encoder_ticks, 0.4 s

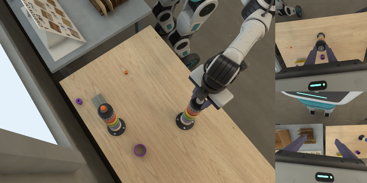R joints 128 4 -83 90 -51 98 -89, 300 53 482, 0 0 -100, 0 100 0, 128. L joints 117 80 -99 55 -96 106 166, 369 689 347, 1 0 -100, -22 98 0, 38. Torso joints 388. Base. Camera 632 824 1132, -10 -31 -94, -91 41 -4
3509,2094,1104,3073,1465,3162,1039,128,3374,2955,920,2670,954,3256,3940,38,388,0,0,2048

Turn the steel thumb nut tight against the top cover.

3509,2094,1104,3074,1465,3162,1040,128,3373,2954,920,2666,955,3258,3938,0,388,0,0,2048
